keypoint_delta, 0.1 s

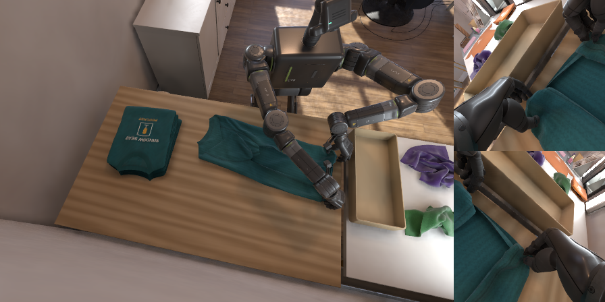R 435 1050 229, -14 99 2, 98 14 -17, 0, tips 14 40 124, 22 51 126, 3 49 127, -13 47 121, -27 49 109. L 505 1042 432, -9 99 7, -80 -11 59, 44, tips 15 -17 124, 21 -77 126, 4 -77 125, -12 -77 121, -27 -79 109. Base. Camera 1070, -1 92 40, 100 1 0

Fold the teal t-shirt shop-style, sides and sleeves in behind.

R500500500t506536480i497479490m502487493r500500500l500500500 L498492500501501501506500493t500500500i500500500m500500500r500500501l500499500 B500500500
